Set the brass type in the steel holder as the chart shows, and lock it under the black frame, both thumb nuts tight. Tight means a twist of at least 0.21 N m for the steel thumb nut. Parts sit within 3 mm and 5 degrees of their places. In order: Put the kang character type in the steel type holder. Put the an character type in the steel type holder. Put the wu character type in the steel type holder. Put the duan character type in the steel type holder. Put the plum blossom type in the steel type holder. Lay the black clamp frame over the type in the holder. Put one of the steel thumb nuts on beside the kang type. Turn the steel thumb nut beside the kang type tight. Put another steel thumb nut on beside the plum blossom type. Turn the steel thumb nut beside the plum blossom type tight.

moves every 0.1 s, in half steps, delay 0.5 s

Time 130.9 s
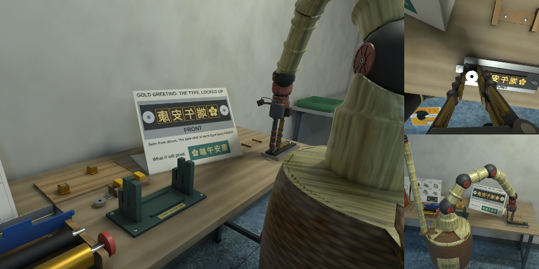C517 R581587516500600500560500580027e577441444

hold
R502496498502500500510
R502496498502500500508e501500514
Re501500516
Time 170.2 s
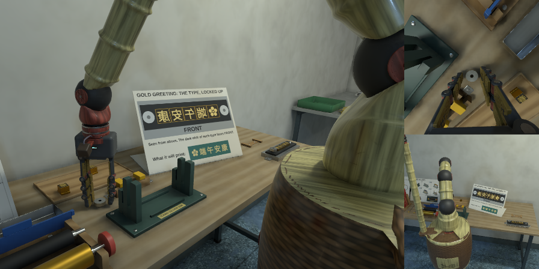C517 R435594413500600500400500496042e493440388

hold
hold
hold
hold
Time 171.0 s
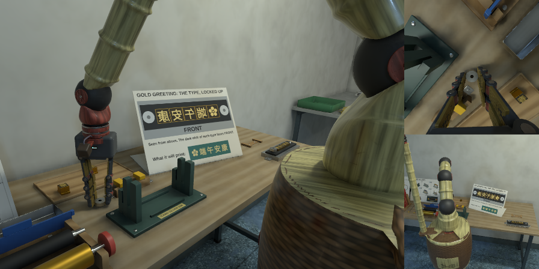C517 R435594413500600500400500496027e493440388

R530406514500468500500
R553410536498464500500
R572420562498462500500
R590432577500464498500
R597442584502468498500
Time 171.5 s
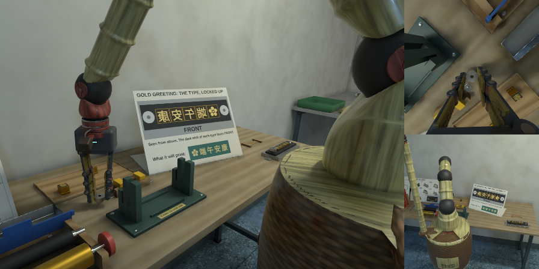C517 R436589412500600500401500490027e496436387

R601446583502470498500
R603450581502470498500
R607454582502470498500
R609462581502472498500
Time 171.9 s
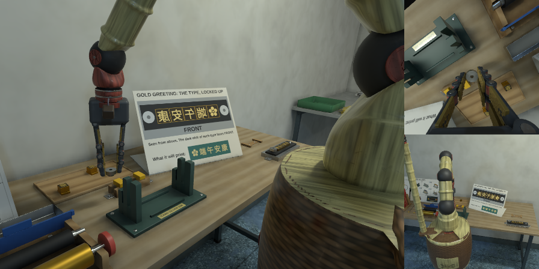C517 R447569421499600499407499463027e511420389

R613470580502472498500
R615478578502474498500
R617482578502474498500
R617486578502476498500
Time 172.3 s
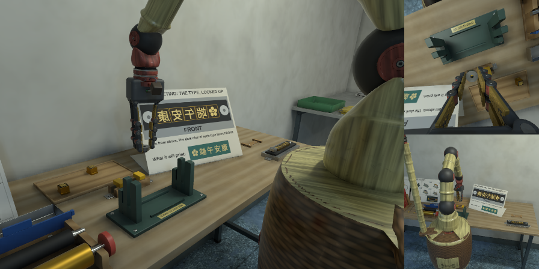C517 R467559437499600500417499444027e526412393

R617486578502476498500
R617488578502476498500
R615488580502474498500
R613490580502474498500
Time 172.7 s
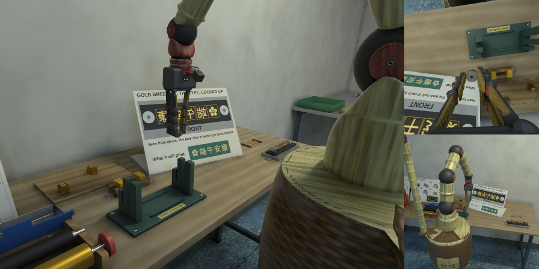C517 R490553453499600500430499429027e539408398

R611492581502474498500
R611496583502472498500
R611498583502468498500
R610500585504464499500
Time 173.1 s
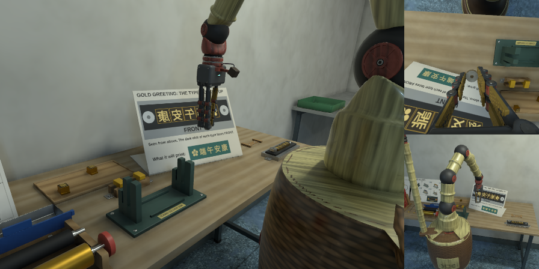C517 R513551469499600499443499418027e549408405

R608502586504460499500
R608506586502456498500
R608512586502454498500
R606520586504448499500
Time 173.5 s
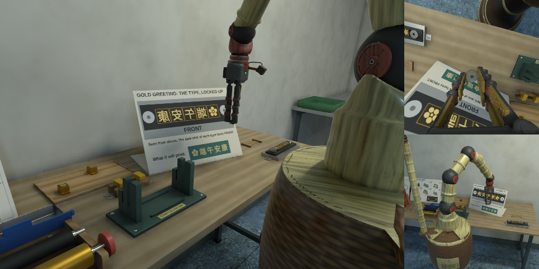C517 R536550486499600499461499408027e559410414

R606526586504444499500
R606534584504440497500
R603540582504438497500
R599550581504434499500
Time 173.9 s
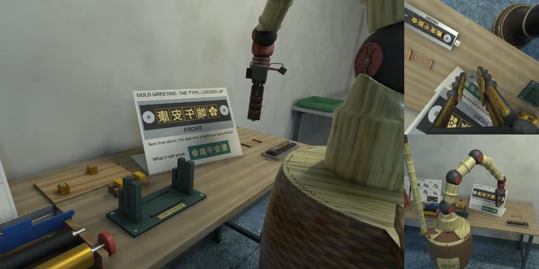C517 R558551504499600499489499401027e568417425

R597554582504434499500
R595562580502436500500
R589566575504436499500
R575568564504440499500
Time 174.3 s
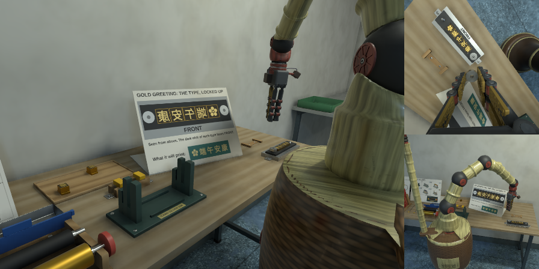C517 R579558522500600499529499404027e578429438

R559562549504448499500
R537548529504462497500
R519534514504474499500
R507514503504486499500
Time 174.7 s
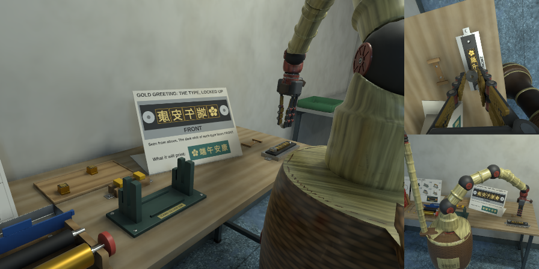C517 R598570539499600498568499427027e588449451

R504504497
hold
Re503514514
hold
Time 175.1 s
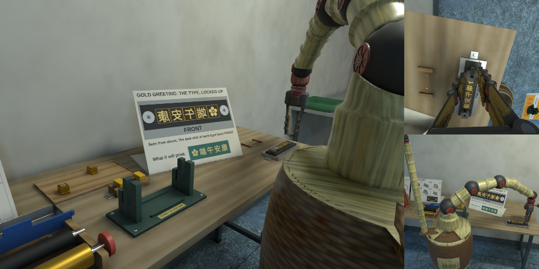C517 R609581547499600499587500451027e592462456

hold
R500498498
R500502498
R501504496
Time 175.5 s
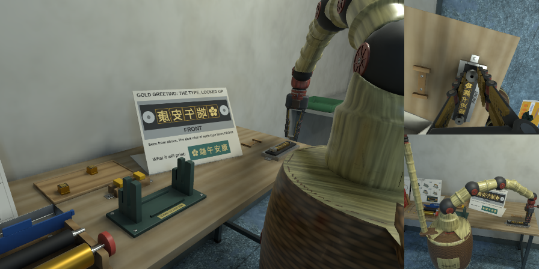C517 R610583548500600500590500457027e593464456

R501504496
R502504498
R500504498
R499504496
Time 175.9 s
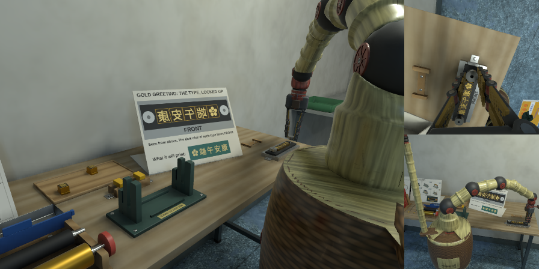C517 R610584548500600500590500457027e593464457

R499506496
hold
hold
R499498496
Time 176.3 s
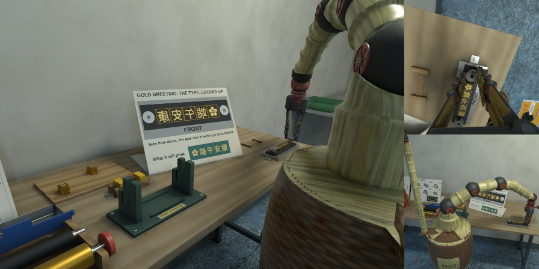C517 R610585548500600500590500457027e593465457

R501492496
R501490496
hold
hold
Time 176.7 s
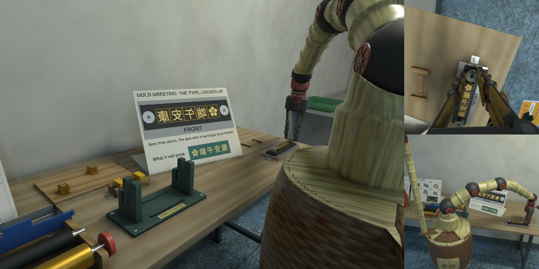C517 R610586548500600500590500457027e593466457

R499494496
hold
hold
R499494496
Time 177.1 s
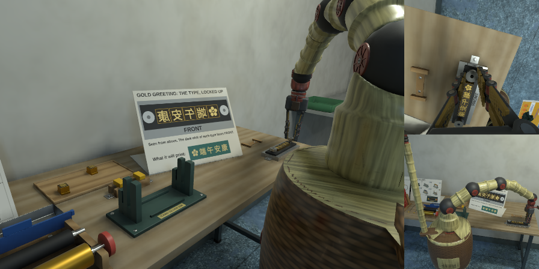C517 R610585549500600500590500457027e593464457

R498494492
hold
hold
hold
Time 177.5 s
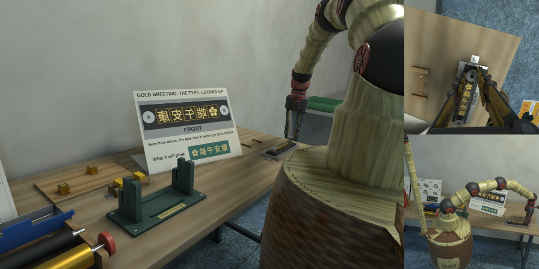C517 R610585548500600500590500457027e593464457

R502496498
hold
R502494498
R502496498
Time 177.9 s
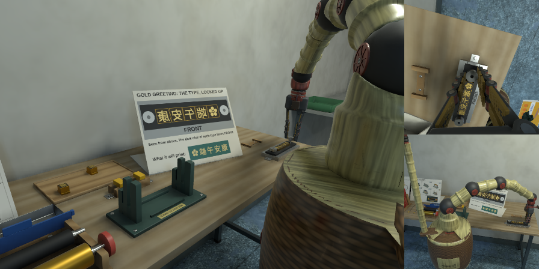C517 R609585548500600500590500457027e593464457

R502498500
R500502498
R500502498
R499502496
R501502496
R501504496
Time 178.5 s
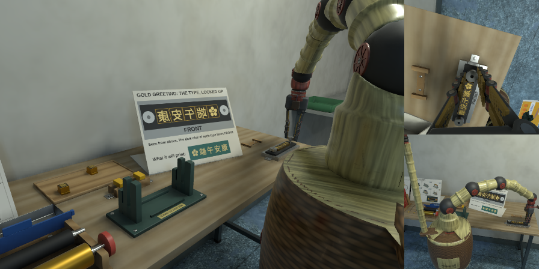C517 R609585548500600500590500457027e593464457

hold
hold
R502496498500546500500
R502496498500592500500
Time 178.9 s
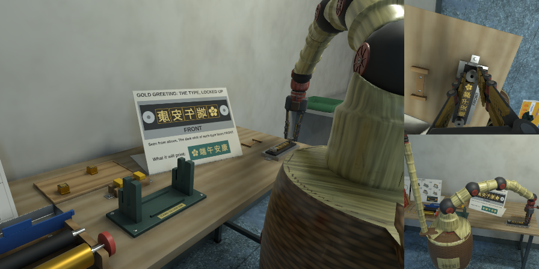C517 R609586548500600500590500457027e593465457

R502496498500614500500
R502496498500614500500
R502496498500616500500
R502496498498616500500
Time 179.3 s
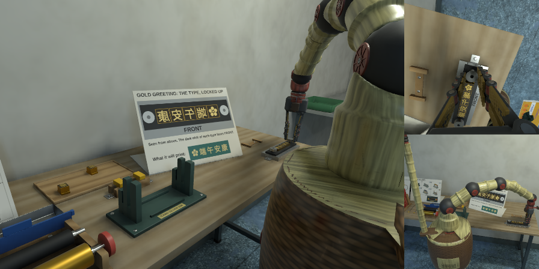C517 R609587548500600500589500455027e593465457

R502496498498616500500
R500496498500616500500
R500496498500616500500
R500496498500614500500
